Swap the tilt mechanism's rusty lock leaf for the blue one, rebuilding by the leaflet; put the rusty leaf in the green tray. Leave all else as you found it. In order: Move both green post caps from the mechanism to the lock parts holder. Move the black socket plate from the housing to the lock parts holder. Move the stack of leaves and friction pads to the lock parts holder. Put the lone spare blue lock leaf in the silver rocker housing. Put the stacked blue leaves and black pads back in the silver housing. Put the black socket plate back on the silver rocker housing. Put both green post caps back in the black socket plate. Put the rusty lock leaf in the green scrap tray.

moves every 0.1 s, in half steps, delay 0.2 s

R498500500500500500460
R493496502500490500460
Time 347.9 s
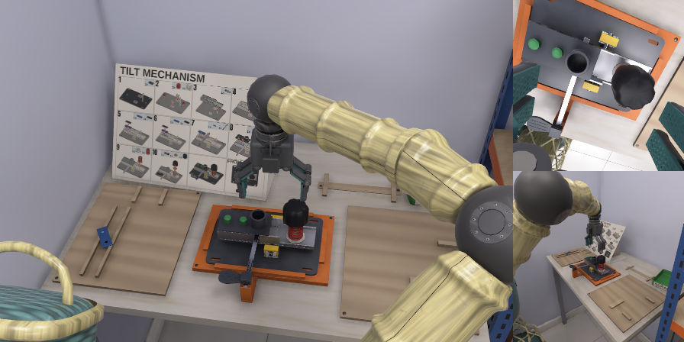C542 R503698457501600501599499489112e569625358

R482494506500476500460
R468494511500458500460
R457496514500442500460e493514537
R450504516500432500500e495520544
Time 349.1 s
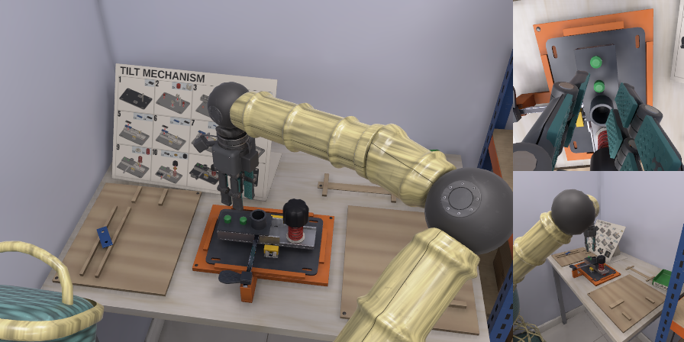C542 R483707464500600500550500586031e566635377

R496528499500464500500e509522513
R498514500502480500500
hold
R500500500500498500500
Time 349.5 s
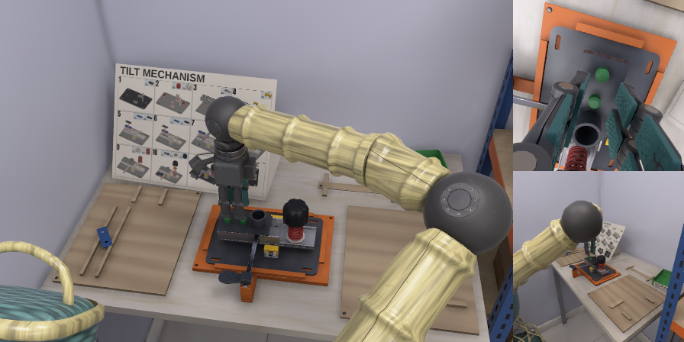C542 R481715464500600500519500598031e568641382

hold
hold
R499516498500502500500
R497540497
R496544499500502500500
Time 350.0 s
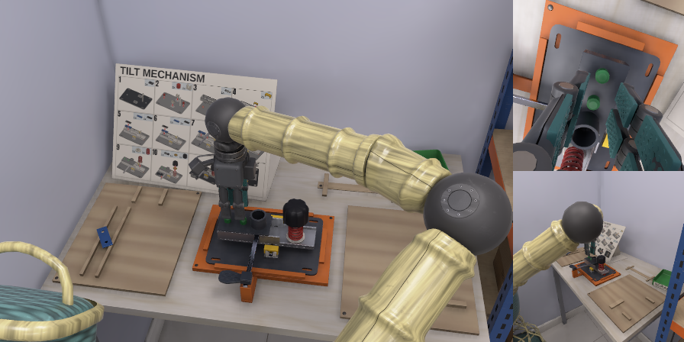C542 R481715464500600500517500599031e568642383

R498528500
R500510500
R500502500
R500500500500500500470
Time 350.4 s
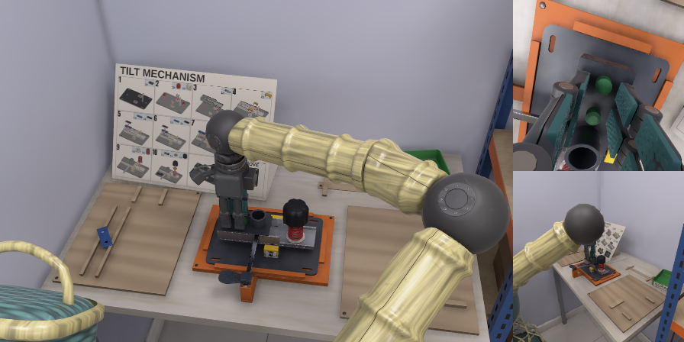C542 R481722464500600500518500598031e568644384

R498500500
hold
hold
hold
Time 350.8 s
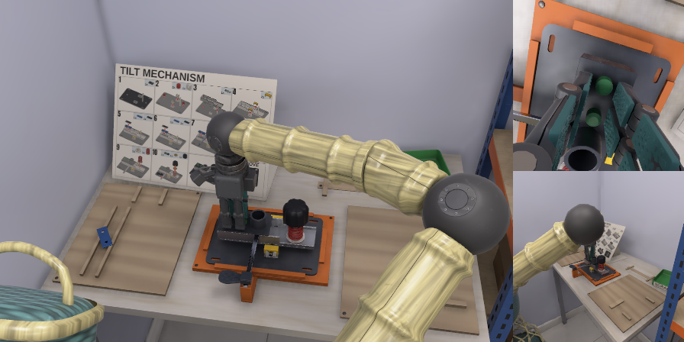C542 R481723464500600500518500598026e568644384

R498498500
R498496500
R498492500
R498488500
hold
R500494500e504504501
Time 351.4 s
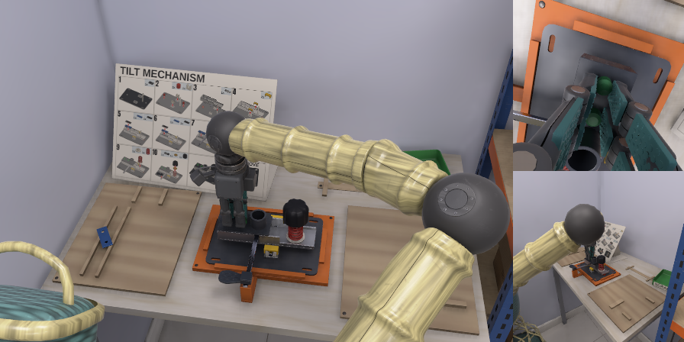C542 R481723464500600500518500598015e568644384

hold
hold
hold
R498500500
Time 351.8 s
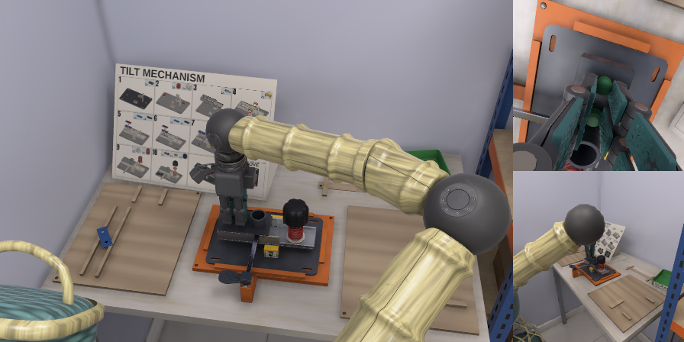C542 R481721464500600500518500598015e568644384

hold
R500492500
R493482502
R461480523
R427486545e434486556
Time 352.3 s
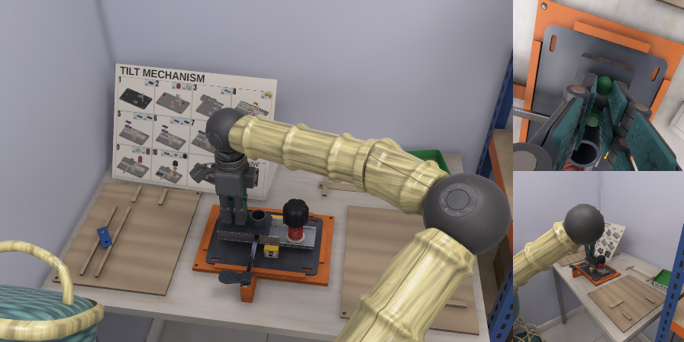C542 R481720464500600500518500598015e568643384

R397502565e410492578
R387520571e400502584
R390542569e398512584
R399558563e409522576
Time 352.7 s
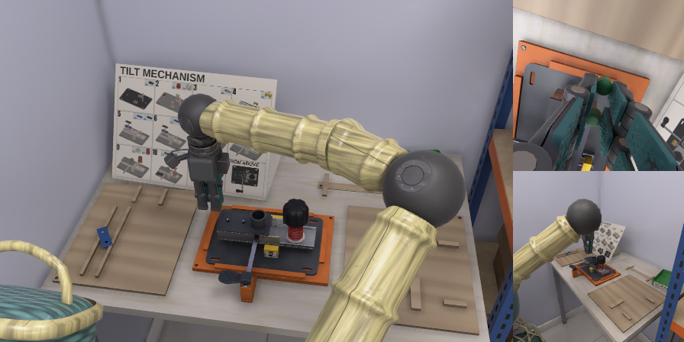C542 R464719475501600499518501598015e555641394

R427568545e435530560
R459566525e466530539
R483550510
R495530503
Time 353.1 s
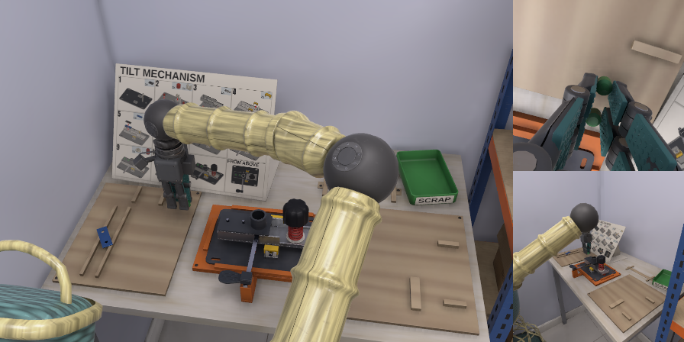C542 R445731486501600499518501598015e536645411

R500516498
R502508499500500500515
hold
hold
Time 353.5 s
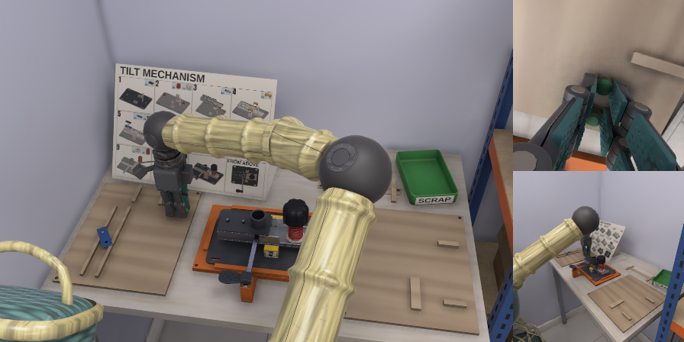C542 R444737487500600500518500598015e534648414

hold
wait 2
R500486500
R500468498500500500540
R512442493500500500540e514480479
